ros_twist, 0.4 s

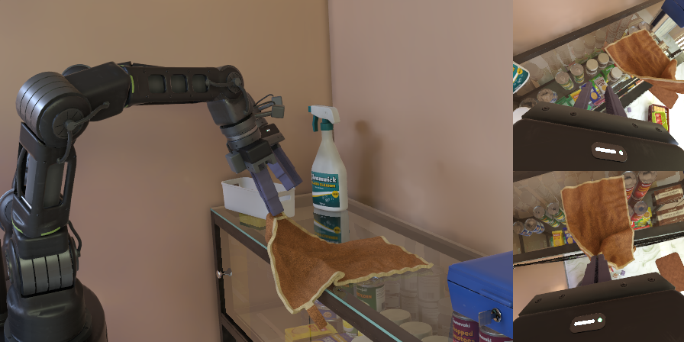R 504 -205 136, 35 2 -94, 4 -100 0, 3. L 644 42 125, 40 -41 -82, -71 -70 1, 30. Camera -10 -1569 490, 33 93 -19, 94 -34 -6

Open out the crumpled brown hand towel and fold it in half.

right_twist: {linear: {x: -0.059, y: -0.023, z: -0.006}, angular: {x: -0.02, y: 0.03, z: -0.06}}
right_gripper: {position: 0.004}
left_twist: {linear: {x: -0.002, y: -0.042, z: -0.001}, angular: {x: 0.00, y: -0.05, z: -0.19}}
left_gripper: {position: 0.030}
